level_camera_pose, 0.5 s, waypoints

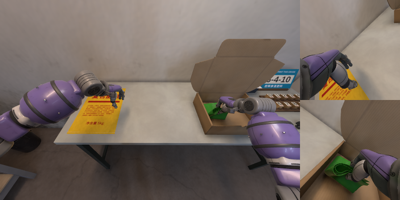R 395 491 389, 0 99 10, 1 -10 99, 0, tips 14 36 125, 25 50 126, 5 52 126, -10 43 55. L -170 423 396, 0 100 0, -26 0 -97, 49, tips 15 -15 125, 24 -79 125, 6 -79 126, -10 -40 66. Base. Head 0 46. Camera 1385, 0 72 70, 100 0 0
R599623347500599510501490599000t500500500i500500500m500500500r500500500 L457606349500600500474500403049t500500500i500500500m500500500r500500500 B500500500 E500500

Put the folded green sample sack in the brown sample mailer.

R599634338500600492501508600000t503523492i496489495m500489494 L457606349500600500474500403050i500501500
